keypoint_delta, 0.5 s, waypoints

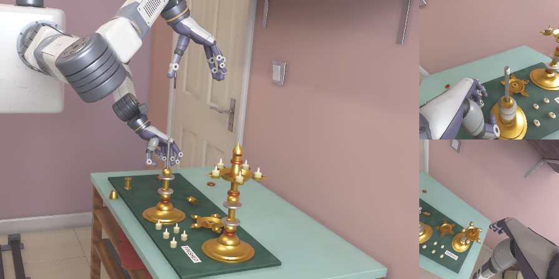R -25 146 1226, 0 100 0, 91 0 41, 96, tips 15 -12 123, 21 106 124, 4 106 125, -13 107 122, -28 104 102. L -103 482 1530, 15 91 -39, -91 -3 -42, 25, tips 16 -19 106, 16 -75 107, 6 -43 74, -10 -41 66, -21 -39 59. Base. Camera 1440, 2 24 97, 100 -8 0

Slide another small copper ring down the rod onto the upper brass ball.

R500500500 L472528609519500504506500508t500498500i500503500m500500500r500500500l501500500 B500501500
